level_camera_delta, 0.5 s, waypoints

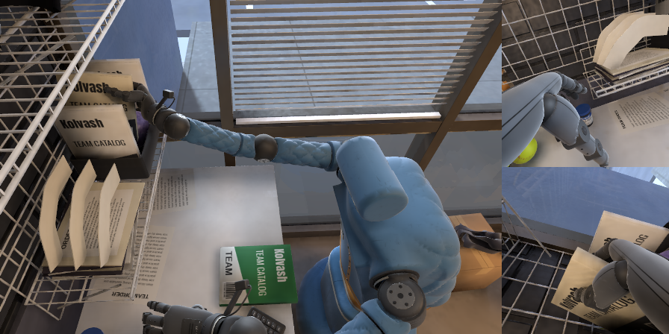R -398 508 769, -92 -37 -8, -15 17 97, 16, tips 17 29 123, 25 61 125, 6 62 124, -14 62 121. L -169 744 238, -33 85 41, 94 33 7, 96, tips 17 13 122, 29 -106 123, 6 -107 125, -18 -107 121. Camera 1758, 0 74 67, 100 0 0

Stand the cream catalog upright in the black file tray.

R480586484501506485485t506536484i498475488m500491497r500496499 L499501500500500500500
